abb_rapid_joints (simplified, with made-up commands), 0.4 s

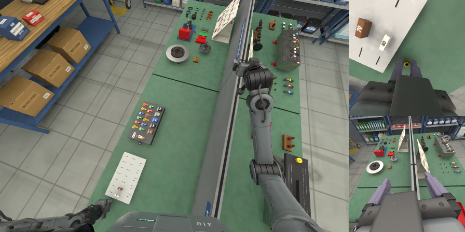R joints 25 21 -11 105 0 -70 21, 684 -314 511, 85 -19 -49, -16 -98 9, 94. L joints -13 68 -90 95 15 -26 1, -55 414 18, 0 0 -100, -99 -13 0, 24. Torso joints 716. Base. Camera 216 3 973, 36 2 -93, 6 -100 0
T_ROB_R: MoveAbsJ [25.2,20.5,-10.7,104.8,-0.2,-69.9,20.6], v10, fine, tool0;
T_ROB_R: g_MoveTo 94.0;
T_ROB_L: MoveAbsJ [-13.1,68.0,-90.4,94.9,14.9,-26.0,1.0], v10, fine, tool0;
T_ROB_L: g_MoveTo 24.3;
Set_torso [715.7];
Set_base [0.0,0.0,0.0];

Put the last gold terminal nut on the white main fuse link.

T_ROB_L: g_MoveTo 0.3;
Set_base [-0.1,0.1,0.0];
